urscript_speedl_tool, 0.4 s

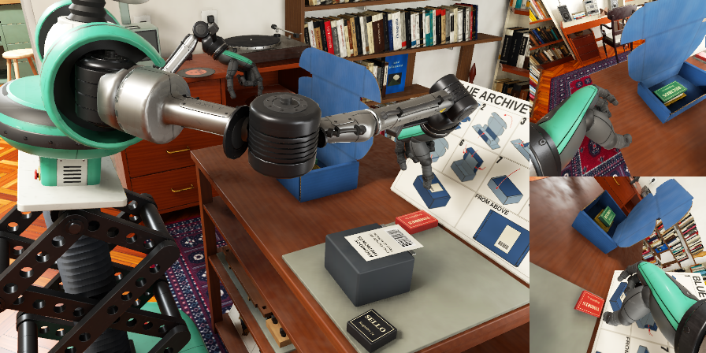R 299 437 851, 19 98 6, -30 0 95, 47, tips 15 4 124, 15 88 125, 6 44 74, -9 40 66, -21 39 59. L -63 407 1334, 13 88 -45, -96 -1 -28, 44, tips 15 -6 124, 15 -87 126, 6 -43 74, -10 -40 66, -21 -39 60. Base. Camera 1298, -1 46 89, 100 2 0

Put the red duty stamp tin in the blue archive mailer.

speedl(in_tool([-0.023, -0.027, 0.004, -0.04, -0.01, -0.18]), a=5) # right
rq_move(131) # right
set_thumb([0.000, 0.000, 0.000]) # right
set_index([0.000, 0.000, 0.000]) # right
set_middle([0.000, 0.000, 0.000]) # right
set_ring([0.000, 0.000, 0.000]) # right
set_little([0.000, 0.000, 0.000]) # right
speedl(in_tool([0.000, 0.000, 0.000, 0.00, 0.00, 0.00]), a=5) # left
rq_move(140) # left
set_thumb([0.000, 0.000, 0.000]) # left
set_index([0.000, 0.000, 0.000]) # left
set_middle([0.000, 0.000, 0.000]) # left
set_ring([0.000, 0.000, 0.000]) # left
set_little([0.000, 0.000, 0.000]) # left
set_base([0.000, 0.000, 0.000])
